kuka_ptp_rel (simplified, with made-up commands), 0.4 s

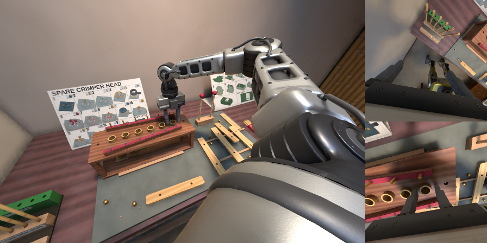R joints 110 61 -121 94 -76 80 52, 436 -342 164, -10 4 -99, -39 -92 0, 42. L joints -14 136 38 95 136 -99 30, 371 291 454, 0 0 -100, 0 -100 0, 110. Torso joints 478. Base. Head -46 40. Camera 100 -61 521, 53 -55 -64, -72 -70 0

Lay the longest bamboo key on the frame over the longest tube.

R: PTP_REL {A1 8.73, A2 13.97, A3 -1.86, A4 10.35, A5 -4.43, A6 6.51, A7 -1.18}
R: GRIP(46.2)
L: PTP_REL {A1 -0.12, A2 0.08, A3 0.01, A4 -0.09, A5 0.01, A6 0.04, A7 -0.03}
